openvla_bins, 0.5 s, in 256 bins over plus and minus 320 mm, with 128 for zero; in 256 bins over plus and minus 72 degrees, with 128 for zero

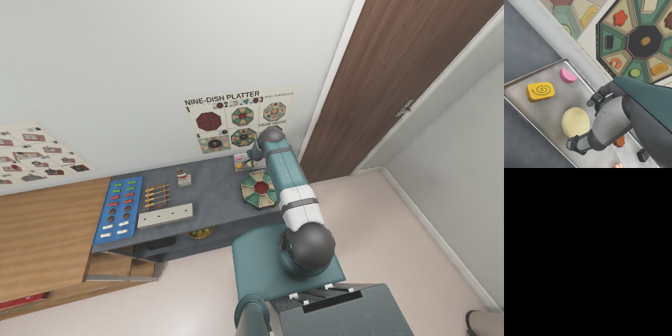R -8 -48 1182, 4 55 83, -27 -80 54, 44, tips 15 7 125, 15 87 125, 6 44 74. Base. Camera 985, 0 -56 -83

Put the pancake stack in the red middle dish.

128 131 133 128 128 128 117 128 128 128 128 128 128 128 128 128 128 128 128
